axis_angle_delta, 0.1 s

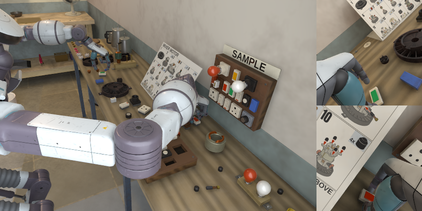R 905 -177 29, 0 1 -100, 100 6 0, 11, tips 21 37 153, 23 82 155, 9 54 93. L 628 518 62, 0 0 -100, -94 34 0, 34, tips 21 -20 153, 21 -96 155, 9 -54 92. Camera 314 -902 686, 39 74 -54, 90 -44 4

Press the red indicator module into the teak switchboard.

right position: 0.0 0.0 0.2; gripper: 0.0; thumb: 0.1 0.5 -0.2; index: 0.1 -0.6 -0.2; middle: 0.0 0.0 -0.2
left position: 0.0 0.0 0.0; gripper: 3.5; thumb: 0.0 0.0 0.0; index: 0.0 0.0 0.0; middle: 0.0 0.0 -0.1
